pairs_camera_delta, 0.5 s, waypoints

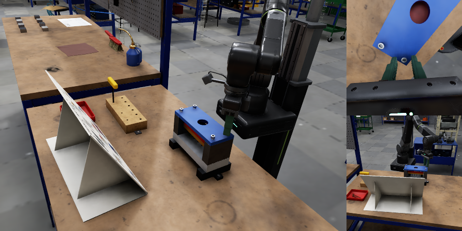R 168 39 845, -6 86 51, 34 -46 82, 30. Base. Camera 624, 6 -86 -51

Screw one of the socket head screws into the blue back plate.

position x=+1 y=-8 z=-4 rotation rx=+4.2 ry=-56.5 rz=-33.6 | base forward=+0 left=+0 turn_left=+0.0
